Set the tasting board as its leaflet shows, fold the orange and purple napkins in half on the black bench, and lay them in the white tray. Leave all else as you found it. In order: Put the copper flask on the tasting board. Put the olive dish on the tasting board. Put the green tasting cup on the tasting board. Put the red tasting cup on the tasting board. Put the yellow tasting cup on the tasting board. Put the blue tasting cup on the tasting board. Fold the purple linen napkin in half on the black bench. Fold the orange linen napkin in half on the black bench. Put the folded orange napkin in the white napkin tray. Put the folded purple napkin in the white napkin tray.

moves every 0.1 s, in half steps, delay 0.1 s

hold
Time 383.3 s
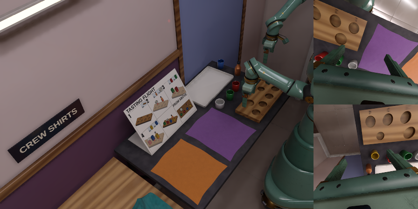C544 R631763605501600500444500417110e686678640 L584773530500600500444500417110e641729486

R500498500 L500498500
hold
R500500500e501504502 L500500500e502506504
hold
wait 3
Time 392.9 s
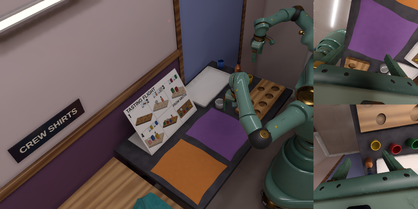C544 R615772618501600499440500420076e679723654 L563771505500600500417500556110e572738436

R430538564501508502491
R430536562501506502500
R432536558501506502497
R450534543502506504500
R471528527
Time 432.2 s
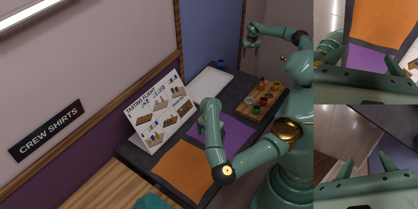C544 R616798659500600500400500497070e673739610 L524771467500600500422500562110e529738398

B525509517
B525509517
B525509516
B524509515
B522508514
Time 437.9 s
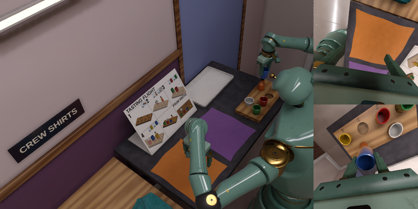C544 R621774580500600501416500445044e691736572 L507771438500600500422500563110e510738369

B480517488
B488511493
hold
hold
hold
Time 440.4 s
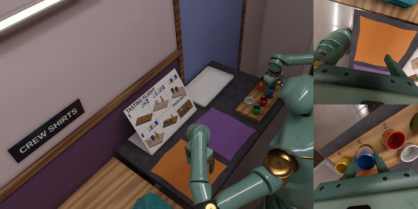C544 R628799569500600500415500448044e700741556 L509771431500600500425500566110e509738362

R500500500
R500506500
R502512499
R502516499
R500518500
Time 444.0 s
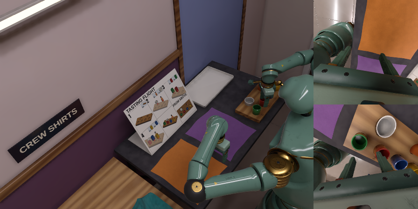C544 R610793539500600500506500600057e677739566 L530782450500600500426500568079e501741385

R475500461498582501497 L529512524502502499496
R477502460498582501500 L528512522
R477500460498582501500 L528514522500500500495
R476500463500582500500 L529514524
R476502463500582500500 L529514524500502500496
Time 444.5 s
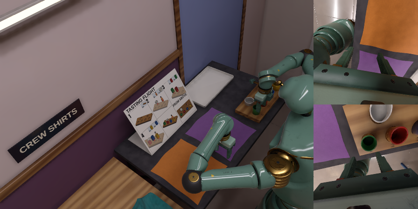C544 R603793529500600500573500568054e664743568 L538786456500600500427500568066e500743396

R475502461498582501500 L529514524
R477500460498582501497 L528514522502500499496e502516541
R478500462498582501500 L529512524e504516540
R476502463498582501500 L528512525502500499496e504512540
R475500461498582501500 L529514524500502500500e505510542
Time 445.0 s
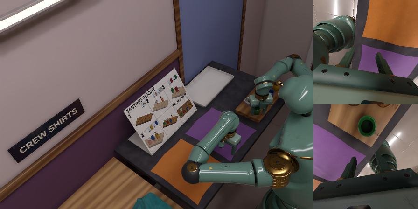C544 R597794520500600500600500506051e649749568 L545790462500600500427500568058e500745408

R478510462500580500500 L528524522500502500496
R478524464500578500500 L526536522
R485538472498560501500 L521546515
R492546484498532501500 L513550509
R498538494 L507538503
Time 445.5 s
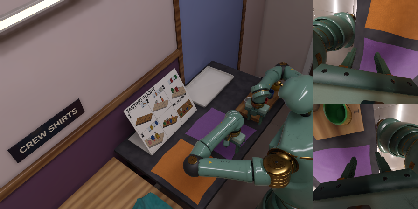C544 R591797510500600501578500438051e636759564 L552797469500600500428500569050e502751418

R501518497500502500500 L502516499
hold
hold
hold
R497520495 L499520498
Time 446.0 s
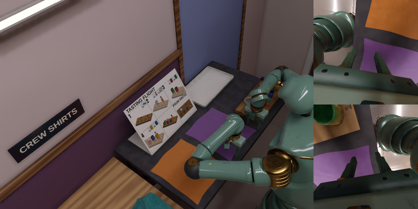C544 R590804509500600500572500431051e637762563 L553803469500600500428500569050e503755417

R494540490 L498540497500502500500e507542489
R495550492501502502500 L498550497501502502500
R497548495 L499550498
R499536498501500502500 L501538497503500501500
R499522498 L502522499
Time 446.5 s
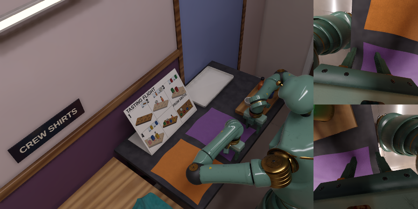C544 R589813507499600501572501430051e637768561 L552813469499600500428500570050e505764415

R499510498 L501512497
R500504500
hold
hold
R495504503500500500486 L497508502496500498488
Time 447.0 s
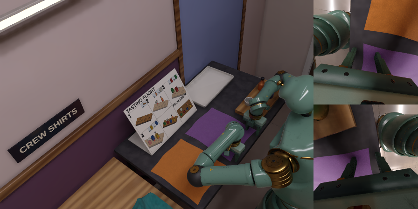C544 R589816507499600501572501431051e637769561 L552815469498600502428497570050e505766414

R493502507500500500473 L493504507496500498475
R490502511 L488502510
R492502510500500500490 L493504507499500498490
R489502512500500500490 L489504509500500500490
R489502512500500500493 L490504511500500500492
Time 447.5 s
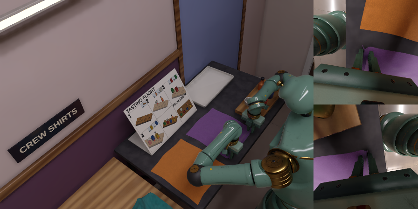C544 R587816509499600501572501431014e637769561 L550815471499600501428499570015e505765415

R489502512500500500493 L487504513500498500492
R490502511500500500495 L488504510
R492502510 L489504509500500500495
R494500506 L494502506
R496484505 L493486504
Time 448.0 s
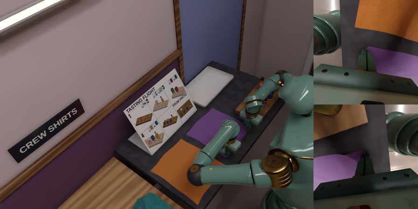C544 R585816511499600501572501431002e637769561 L548815473499600500428499570002e505765415

R496466505 L492468505500500500500
R496456505 L494456506
R498460504499500498500 L495458503
R499474503 L498474501499500498500
hold
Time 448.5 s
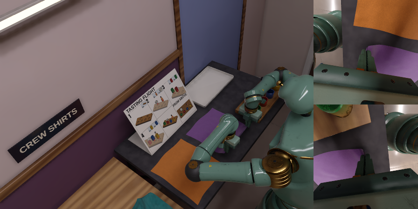C544 R584807512499600500572501431002e636764562 L547806474500600501428499570002e503759416

hold
hold
R492480510 L489480509e500494504
R480458520 L477458519
R466440533 L465440531498500501500
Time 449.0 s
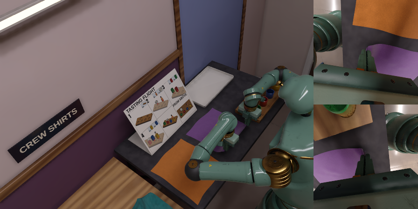C544 R583805513499600500572501431002e635762563 L546804475500600500428500570002e503758417

R457432541 L457434541
R448440552 L446442553
R439456560 L437458561
R432476564 L432478564
R431490567 L430492565e512510535
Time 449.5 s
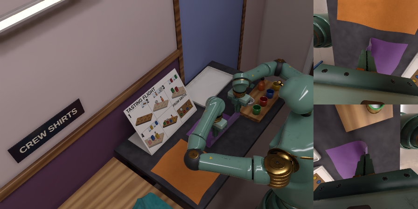C544 R569790527500600500572500431002e630750563 L532789489501600499428501570002e503747423

R435508565 L434510563
R437526561 L437528561
R441538556 L442538558
R446544553 L446546553
R455552545 L456554542
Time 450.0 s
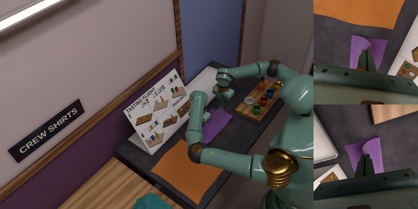C544 R552795543500600499572499431002e623748560 L515794505501600499428502570002e508751434

R465558534 L464558532
R474556526 L473554524
R481546519 L480546517
R492528510 L491528508
R498512501
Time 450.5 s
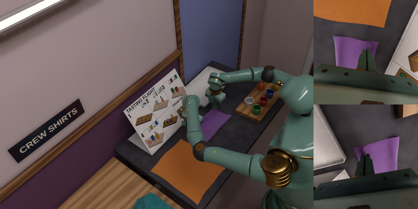C544 R544807551500600500572500431002e616754556 L507806512501600499428501570002e514760441

L502502499
hold
R500502500 L502504499
R497514499 L499514498
R496522498500500500522 L498522497500500500522
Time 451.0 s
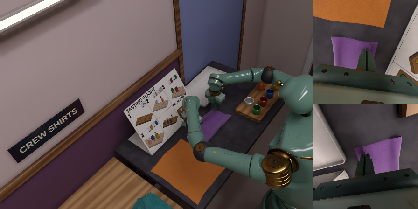C544 R543809551499600500572500431002e616755555 L506808513500600500428500570002e514761441

R499518498 L498516497
R500506500
L502500499
L500500500501500502500
R495498503504500502500 L496500505505500504500
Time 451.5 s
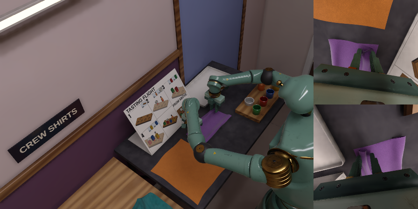C544 R543812551500600500572500431024e616757555 L506811512500600500428500570024e515762441

R489498509506500506500 L490498511507500507500
R487498513508500509500 L487498513508500509500
R485498514509500511500 L487498513510500508500
R487498513509500511500 L487498513510500508500
R487496513510500508500 L487496513510498508500
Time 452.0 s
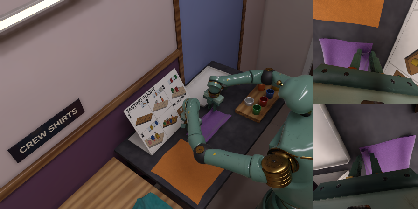C544 R539812554493600506572510431024e616757555 L503811515494600506428491569024e515763440

R489496512510500508500 L489496512508500509500
R489492509508500509500 L489494509508500509500
R495476503 L495476503
R504456495501500502503 L502456496501500502503
R522448472499498498500 L521446470499500498500
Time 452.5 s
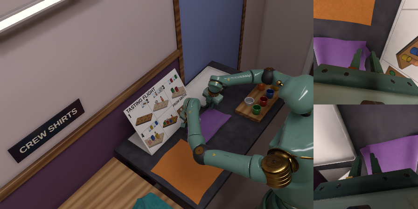C544 R537810556487598512571518432024e617757555 L500809518488598512429483568024e514763439

R543454444497498495506 L544454442496500498505
R557470426494500494500 L557472421495498496500
R563490416494500494504 L563492413493498493504
R566502413494498494500 L567502411492498491500e477500437
R568504412493498493504 L567502408493500493504
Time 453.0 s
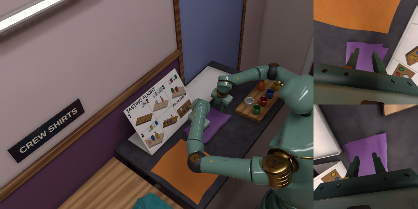C544 R548800542489599510572514432035e622753559 L511800503489599510428485568036e507759427

R568502412493498493500 L567502408493500493500
R568500412495498492505 L567502408492498491504
R568502412493498493500 L568502410490498492500
R568502412493498493504 L568502410491498494505
R568502412493500493500 L567500411493498493500e493492455
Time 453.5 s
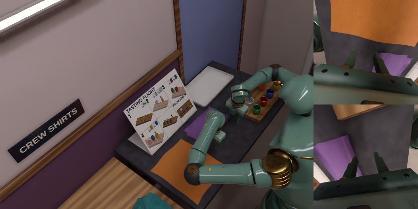C544 R567801517495600504574507433049e626756560 L531801477495600505427493568049e502757411

R563502416493500493500 L563502413492500491500e496498460
R548510437494498494500 L549506431493500493500
R531514459497498495500 L533508458
R516512480 L518506479496500498500
R506504491
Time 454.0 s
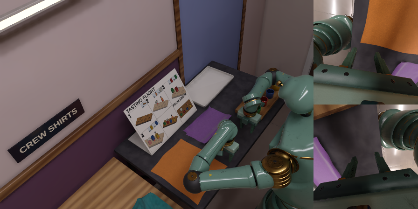C544 R580803501499600501574501433048e623761558 L543802460500600501426499567049e501756402

hold
hold
hold
B500505500
B500515500
B499525500
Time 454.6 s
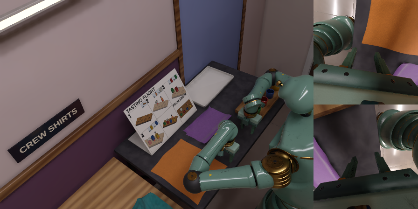C544 R580803500500600500574500433048e622761557 L543802460500600500426500567049e500755401

B499535500
B499543499
B499549499
B499553499
B499556499
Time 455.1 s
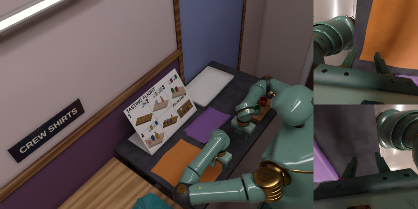C544 R567803485500600500574500433048e610761542 L530802445500600500426500567049e488755386

B499556500
B499554500
B499550499
B500544499
B500536500
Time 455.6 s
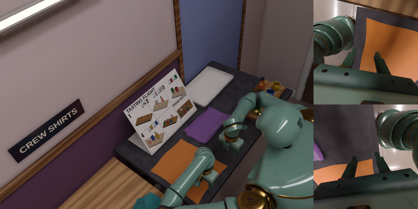C544 R548803463500600500574500433048e591761520 L512802423500600500426500568049e469756365

B499526500
B499516500
hold
hold
hold
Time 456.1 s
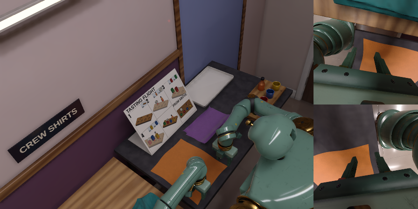C544 R541803453500600501574500433048e583761511 L504802413500600500426500568049e461756355

hold
hold
hold
hold
R500522496 L502522499500498500500
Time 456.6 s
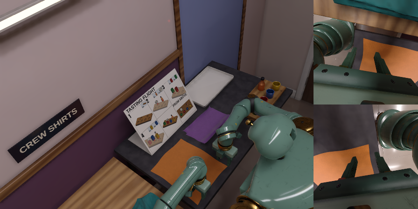C544 R541803454500600500574500433048e583761511 L504802413500600500426500568049e461756356

R498544494500498500500 L503544498
R497552495 L503552498501498502500
R499548498 L503548501
R500536500501500502500 L502536499
R500522500 L502522499503500501500
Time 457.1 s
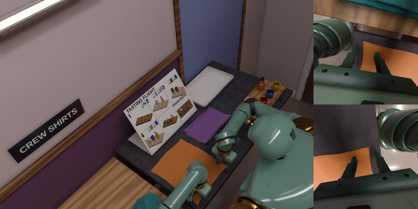C544 R540813453500600500575500434048e585767509 L504813414499600500425500566049e463763355

R502510499 L500510500
R502504499
hold
hold
R497504502500500500489 L497504502499500498489
R493504507500500500476 L493504507499500498476
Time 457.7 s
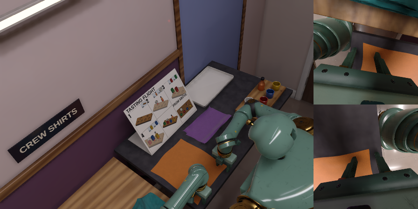C544 R540816453499600501575501433049e585769509 L504815413498600502425498566049e464765354

R488504510 L489504509
R491504508499500498490 L491504508499500498490
R488504510498500501490 L489504512500500500490
R489504512498500501493 L489504512500500500493
R487504513500500500493 L487504513500500500493
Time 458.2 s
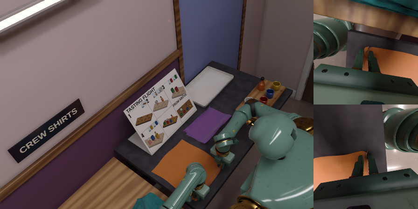C544 R538816455499600501575501434013e585768509 L502815415499600501425499567014e464765354

R489504512 L488504510500500500495
hold
R494500506 L493502504
R494486506 L493486504
R494468506500500500495 L492468505500500500500
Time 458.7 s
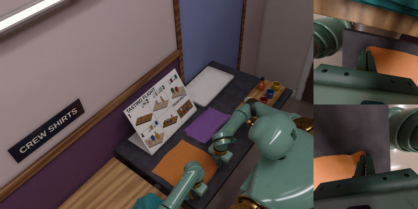C544 R536816457499600501575501434003e585768510 L500815417499600501425499566002e464765355

R496456505499500498500 L494456506499500498500
R497458502 L498458504e494476509
R498474501 L498476501
L500492500
hold
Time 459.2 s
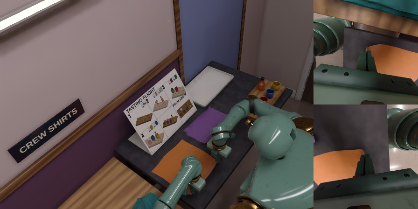C544 R535807458500600500575500433002e583763511 L499806418500600501425500566002e462759356

hold
R489480509 L489480509
R478458521 L477458520
R466440531 L466440531
R456432540 L456432540
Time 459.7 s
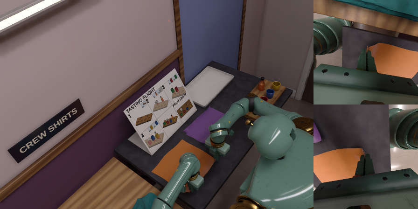C544 R532803460500600500575500433002e582759511 L496802420500600500425500567002e461756357

R444440550 L446442549
R435456558 L437458557
R429476564 L431476563e506496539
R428492565 L429492564e509508544
R431510563 L432512560e511520547
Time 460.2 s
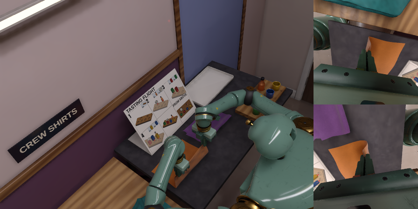C544 R517790474501600500575499433002e578747510 L481789434501600500425501567002e461747366

R435526558 L437528557
R438538556 L439538553
R445544552 L446544549
R453552542 L455552541
R462558534 L464558533
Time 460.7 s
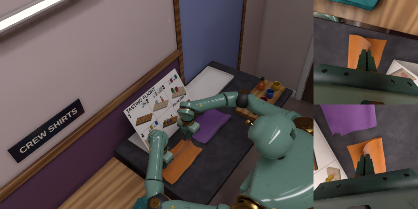C544 R500796489501600499575499433002e570747505 L464795449501600500425501567002e465754378

R471556525 L473556524
R481548519 L482548516
R492528510 L491528508
hold
hold
